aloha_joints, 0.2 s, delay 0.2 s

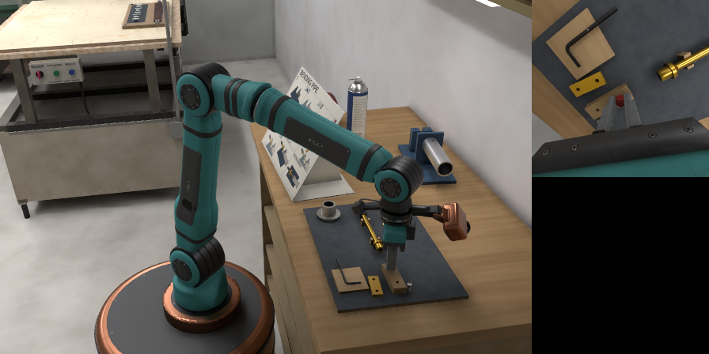R joints 45 5 100 0 75 -25, 515 -455 45, 0 0 -100, 34 94 0, 14. Base. Camera 94 -1432 863, 12 86 -49, 99 -15 -3
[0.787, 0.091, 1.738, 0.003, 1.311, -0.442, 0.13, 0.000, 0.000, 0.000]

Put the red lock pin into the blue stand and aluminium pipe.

[0.751, 0.073, 1.663, 0.002, 1.407, -0.466, 0.00, 0.000, 0.000, 0.000]
